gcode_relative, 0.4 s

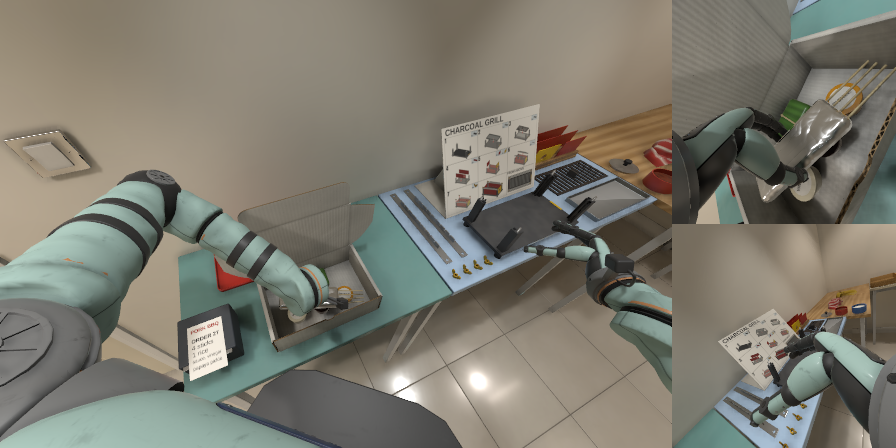R 477 -276 292, 59 69 -43, 77 -64 2, 81, tips 13 -10 103, 18 89 104, 3 90 105. L 332 172 71, -15 6 -99, -93 -36 12, 49, tips 12 -8 104, 18 -70 105, 3 -70 105. Base. Head 16 49. Camera 71 21 691, 62 18 -76, 28 -96 0

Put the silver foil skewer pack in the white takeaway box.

T1 G91 G1 X0.1 Y-0.3 Z-0.1
T2 G91 G1 X-0.5 Y0.6 Z-15.1 A0.0 B0.0 C0.0 S34.6
